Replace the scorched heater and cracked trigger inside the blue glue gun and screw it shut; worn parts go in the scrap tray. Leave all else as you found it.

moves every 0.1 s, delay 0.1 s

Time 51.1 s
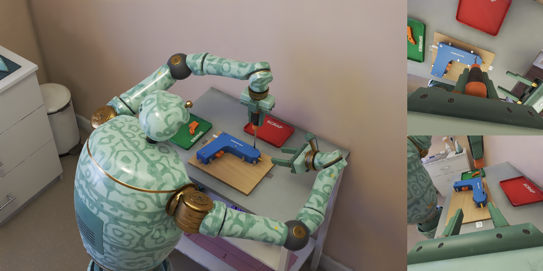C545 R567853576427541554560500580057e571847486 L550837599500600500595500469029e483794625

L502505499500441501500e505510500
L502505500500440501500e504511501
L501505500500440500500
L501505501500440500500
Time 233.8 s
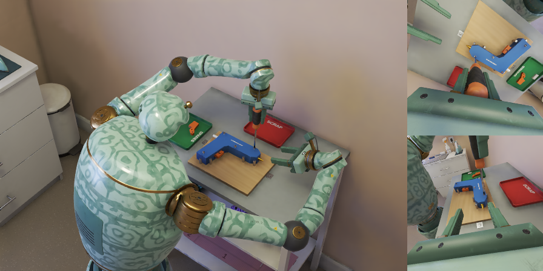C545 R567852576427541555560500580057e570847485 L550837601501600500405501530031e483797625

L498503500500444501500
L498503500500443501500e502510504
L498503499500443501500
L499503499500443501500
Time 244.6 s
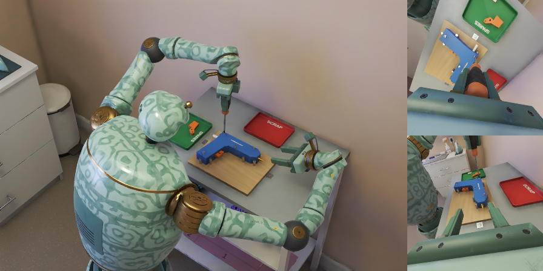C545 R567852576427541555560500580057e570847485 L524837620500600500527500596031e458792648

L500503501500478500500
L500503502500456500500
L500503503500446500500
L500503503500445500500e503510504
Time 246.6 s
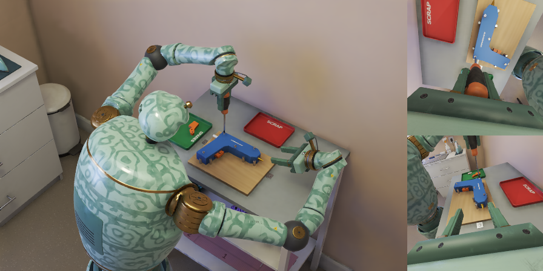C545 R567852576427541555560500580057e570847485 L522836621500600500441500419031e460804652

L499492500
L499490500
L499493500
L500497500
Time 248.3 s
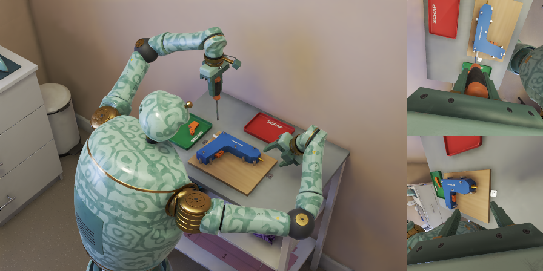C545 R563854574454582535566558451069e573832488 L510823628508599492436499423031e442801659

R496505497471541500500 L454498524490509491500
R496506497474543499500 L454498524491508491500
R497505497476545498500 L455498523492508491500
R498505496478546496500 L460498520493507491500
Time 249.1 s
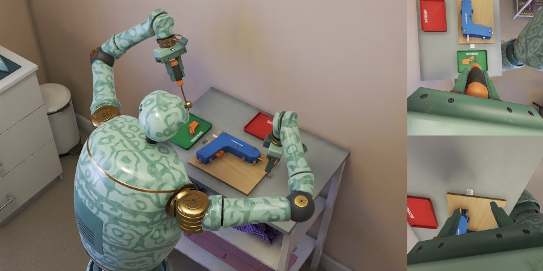C545 R561859572490599508456503410069e573824498 L478822645526591467421500438031e404815664

R496508497492530493500 L496499501
R497505498496517495500
hold
hold
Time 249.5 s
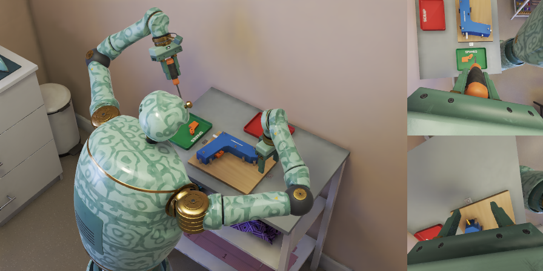C545 R560862571500600500427501432069e573824501 L476822646526591467421500438031e403815664

hold
B500501501
B499508511
B497520528
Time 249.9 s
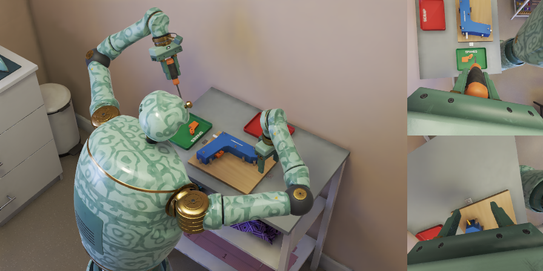C545 R560862571500600501427501432069e572824503 L476822646526591467421500438031e401815664

R497499502499500500500 B495532545
B494538553
B494536550
B496527537
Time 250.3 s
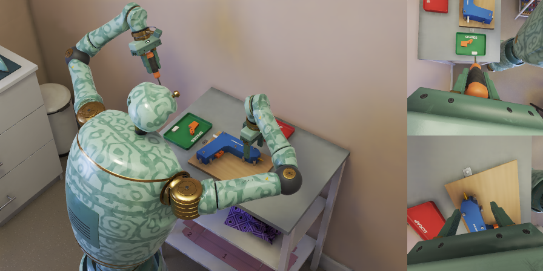C545 R542862597500600500436500423069e562824533 L448822661531590470430500429031e370815668

B498513519
hold
hold
hold
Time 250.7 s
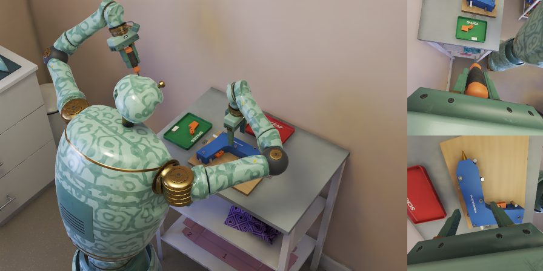C545 R534862605500600500440500420069e559824540 L438822664532591472434500425031e363815668

hold
hold
hold
R501507499
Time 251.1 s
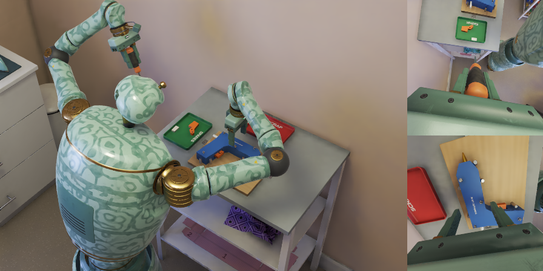C545 R534862605500600500440500420069e559824540 L438822664532591472434500425031e363815668

R501515499
R501519499
R500519499
R499516499
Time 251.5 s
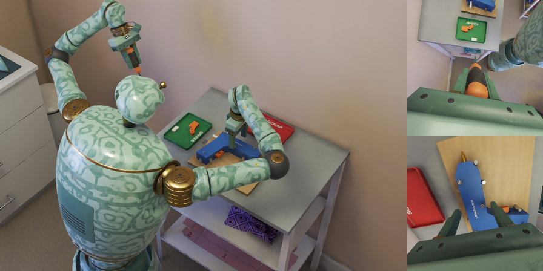C545 R535868605500600500440500420069e560828539 L438822664532591472434500425031e363815668

R499513499
R500507499
hold
R500500500
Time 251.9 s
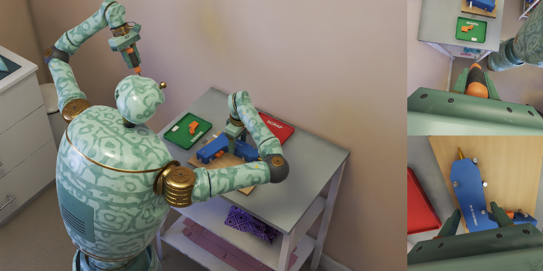C545 R535873605500600500440500420069e560831538 L438822664532591472434500425031e363815668

R499500500500500500460
R499499500500500500460
R500499499500500500460
R500499499500500500490
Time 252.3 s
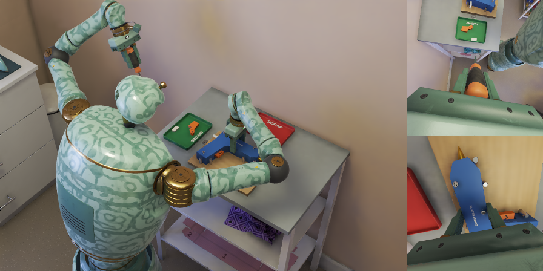C545 R535873605500600500440500420050e560831538 L438822664532591472434500425031e363815668

R500499499500500500490
R499499500500500500490
hold
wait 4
R500494499
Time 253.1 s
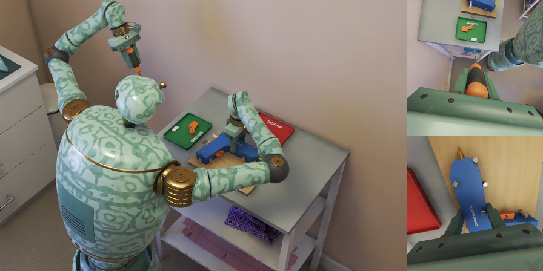C545 R535873605500600500440500420050e560831539 L438822664532591472434500425031e363815668

R500489499
R500491500
R499496500
hold
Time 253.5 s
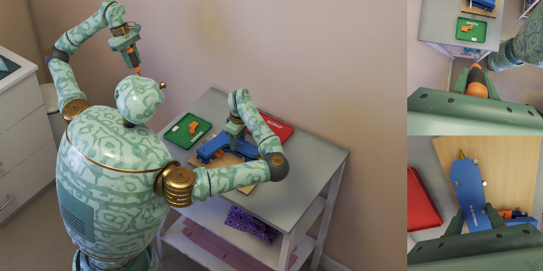C545 R535870605500600500440500420050e560829539 L438822664532591472434500425031e363815668

R500499499
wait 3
R500494499
R500488499
R499485500
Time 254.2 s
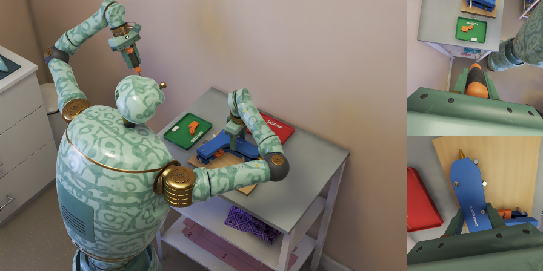C545 R535869605500600500440500420050e560827539 L438822664532591472434500425031e363815668

R499485498
R502484488
R504484476
R506490464
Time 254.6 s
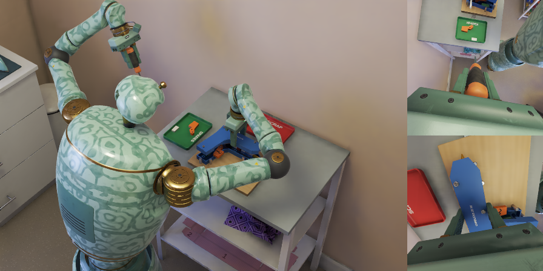C545 R535863602500600500440500420050e561824535 L438822664532590472434500425031e363815668

R507498457
R508507455
R507514457
R505521464
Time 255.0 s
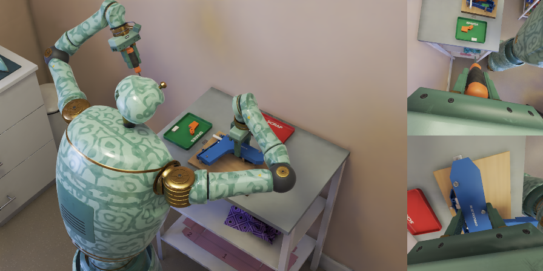C545 R538863585500600500440501420050e563826517 L438822664532590472434500425031e363815668

R504525473
R502526483
R501523491
R500518496
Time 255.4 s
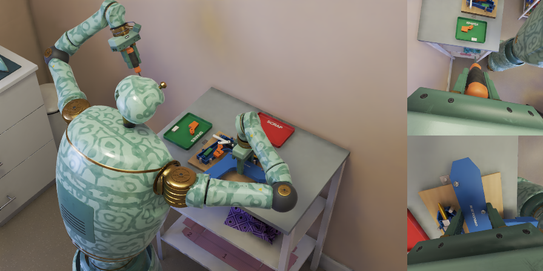C545 R540874575500600500440500420050e562831507 L438822664532591472434500425031e363815668

R500513499
hold
R500502500
hold
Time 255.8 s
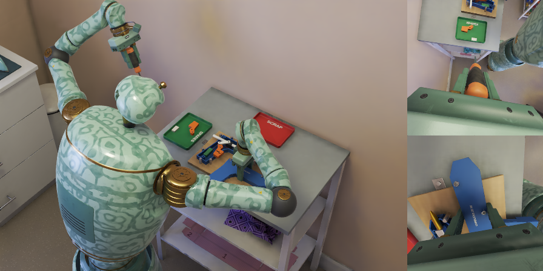C545 R540878575500600500440500420050e562833506 L438822664532591472434500425031e363815668

hold
R500501500501500500519
hold
hold
hold
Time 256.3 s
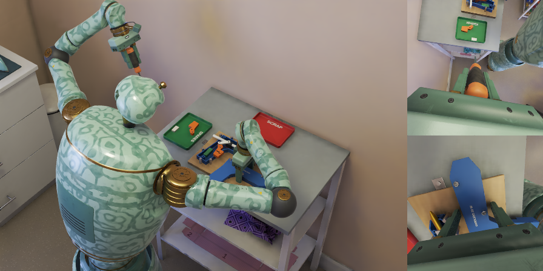C545 R540878575500600500440500420069e562833506 L438822664532591472434500425031e363815668

R499494499 L506500495
R500485499 L518502488
R501475503 L530504480500499500500
R502468510 L539505475500498500500
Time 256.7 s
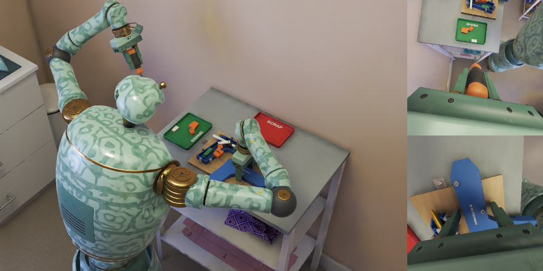C545 R540874575500600501440501420069e562831507 L443823661532591472434500425031e368815670

R503468521499500500460 L544505472
R505474534499500500460 L546505471500499500500
R506484540500500500460 L546505471
R506494539 L546506470500498499500
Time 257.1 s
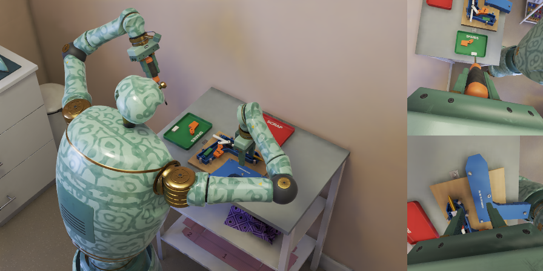C545 R542863585500600499440499420029e563825520 L462825649532591473435500424031e386814674

R505503532 L546505470
R504509523 L546505470499498499500
R503510513 L546506471
R501506505 L546506470500498500500
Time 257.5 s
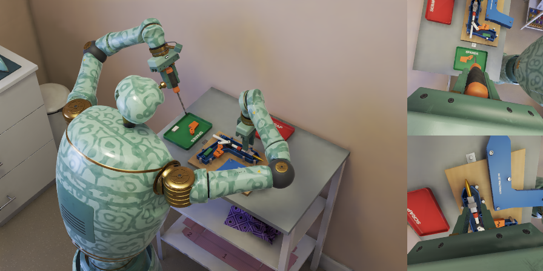C545 R544864597500600500440499420027e562825530 L481828637533591473437500422031e407814674

L546505470
L546504470500498499500
L546506471
L545508472500498499500
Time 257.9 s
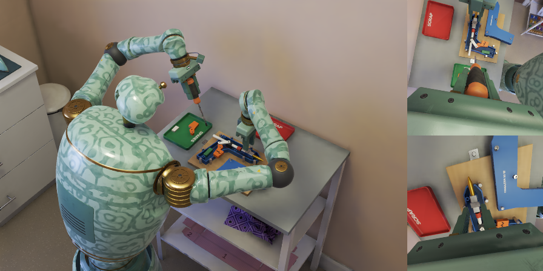C545 R544865598500600500440500420027e562826530 L500830624533591474439500421031e427813668

L541512474
L534516477
L525519484500499499500
L516520490
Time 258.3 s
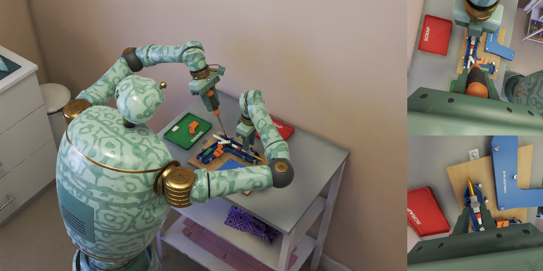C545 R544865598500600500440500420027e562826530 L516836614533591475440500420031e440815660

L508516495500499500500
L503507498
hold
hold
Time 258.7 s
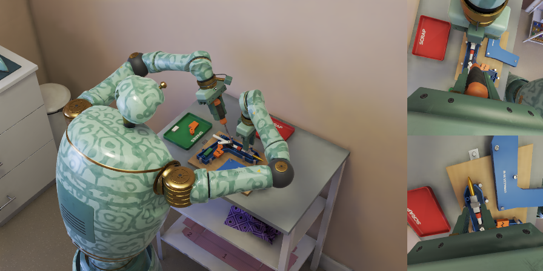C545 R544865598500600500440500420027e562826530 L519842612534591475441500420031e442817659

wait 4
L499499500
hold
hold
hold
R499505500 L501503498
R499511500 L502507497
R499515499 L504509496
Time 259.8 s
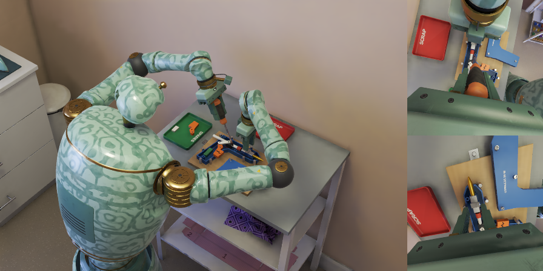C545 R544867598500600500440500420027e562827530 L519843612534591475441500420031e442818659

R500514499 L504509497
R499512499 L503508497
R499509500 L502507498
R499505500
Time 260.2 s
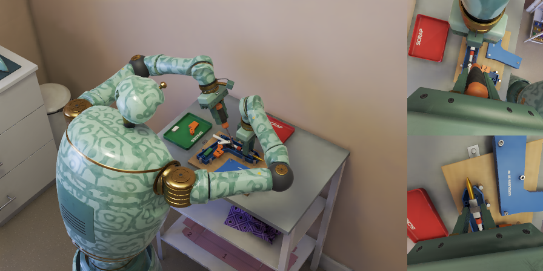C545 R544873598500600500440500420027e562830529 L521846611534590474440500420031e443821659

L500502500
hold
R500500500500500500473
hold
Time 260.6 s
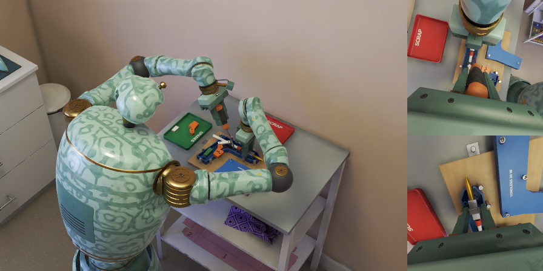C545 R544873598500600500440500420027e562831529 L521847611534590474440500420031e443821659

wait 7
R500500500
hold
hold
L501503499
L501504499
R500499500 L502506499
R500497500 L502507499
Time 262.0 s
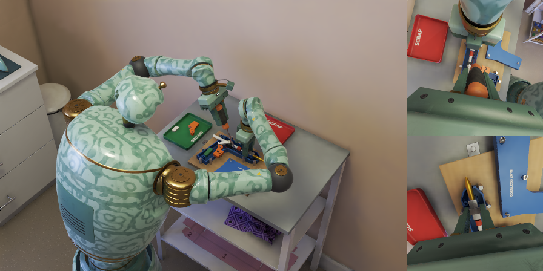C545 R544873598500600500440500420023e562831529 L521847610534590474441500420031e443821659

R500495500
R500494500
hold
R499493501
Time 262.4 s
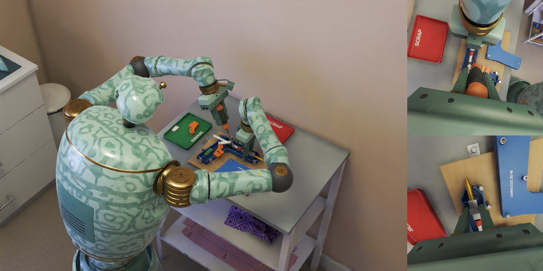C545 R544873598500600500440500420023e562831529 L521847610534590474440499420031e443821659

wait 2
L502508498
L502509498
R499492501 L503511498
R499491501 L503512498
R500494500
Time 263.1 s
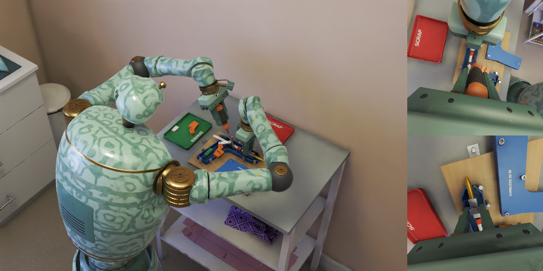C545 R544871598500600500440500420023e562829529 L521847610535590474441500420031e443821659

hold
R502499500
hold
hold
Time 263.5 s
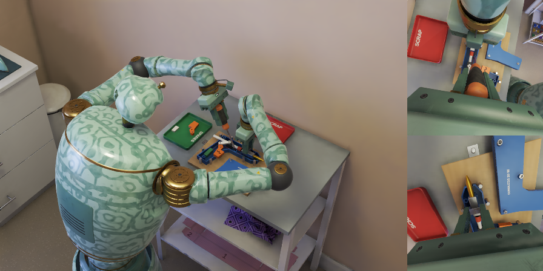C545 R544870598500600500440500420023e562829529 L521847610535590474440500420031e443821659

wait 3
R502501499
R503501499
hold
hold
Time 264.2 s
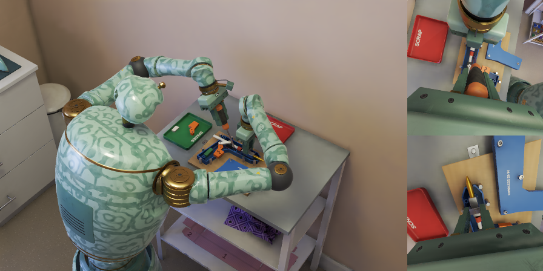C545 R544870598500600500440500420023e562829529 L521847610535590474440500420031e443821659

hold
R501495500 L498499501
R500489498 L492487506
R492483487 L479475514
R482483474 L467470520
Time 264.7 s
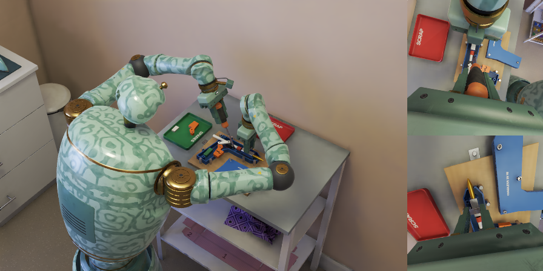C545 R544867596500600500440500420023e562827528 L518842613534591475441500420031e440818661

R477492465 L460477524
R477504463 L458486526
R481515470 L457489528500501500500
R487520480 L456490528
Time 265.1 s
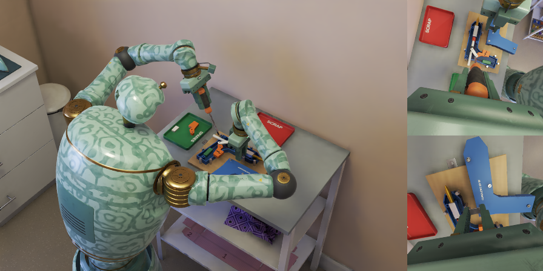C545 R535867583500600501440501420023e563829518 L501835624534591475440500420031e424816669

R493518490 L455490528500502501500
R497514496 L455491528500502501500
L455490527500502500500
L455490527500502500500
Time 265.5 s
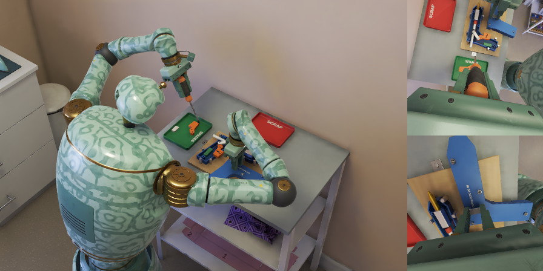C545 R533873580500600500440500420023e563832515 L483831636534590474439500421031e405816674

L456490528500502501500
L456490528500502501500
L455490527500502500500
L455490527500502500500
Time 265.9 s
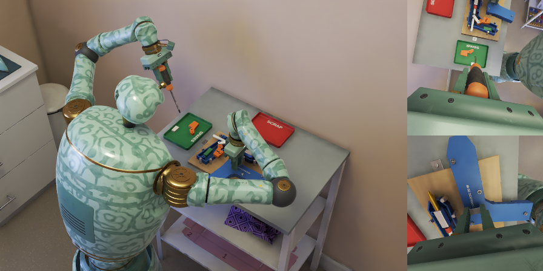C545 R533873580500600500440500420023e563832515 L464827648533590473436500423031e386815674

L456490527500502500500
L458491526500502501500
L462492524
L467493521500502500500
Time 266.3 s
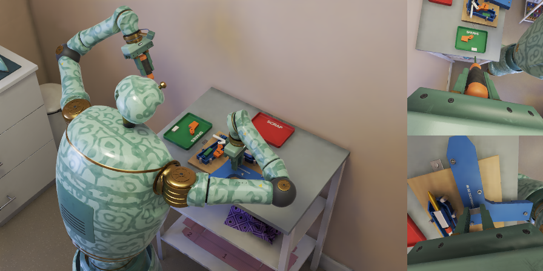C545 R533873580500600500440500420023e563832515 L447824659532591472435500424031e370815671

L474493516
L481495512
L489497507
hold
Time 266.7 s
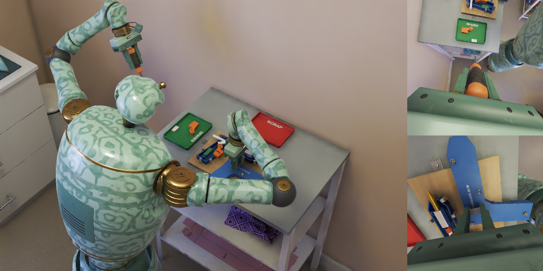C545 R533873580500600500440500420023e563832515 L439822664532590472434500425031e364815669

hold
hold
hold
R500503500500500500510
R500503500500500500504
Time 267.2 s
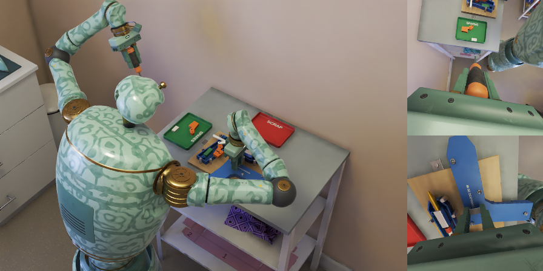C545 R533873580500600500440500420024e563832515 L439822664532591472434500425031e364815668

R500500500
R500493499
R500486500
R504479506
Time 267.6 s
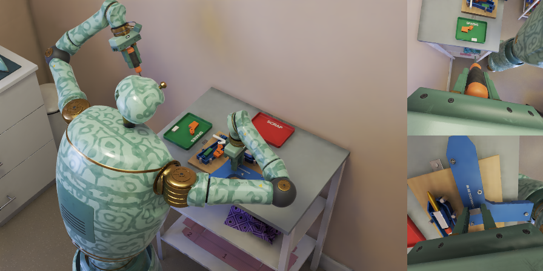C545 R533872580500600500440500420027e563831516 L439822664532591472434500425031e364815669

R509476514500500500497
R515481523
R519488529
R520496529
